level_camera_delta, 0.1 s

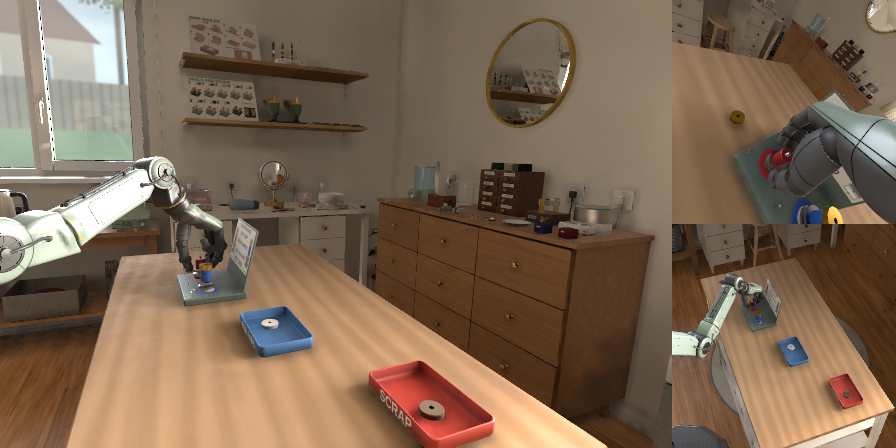R -341 287 989, 0 100 0, 58 0 81, 43, tips 19 25 148, 31 87 150, 8 88 150, -13 49 80. Base. Camera 345, 0 18 98, 100 -2 0

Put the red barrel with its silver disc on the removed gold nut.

R500510500500500500501t500500500i500500500m500500500r500500500 B500500500
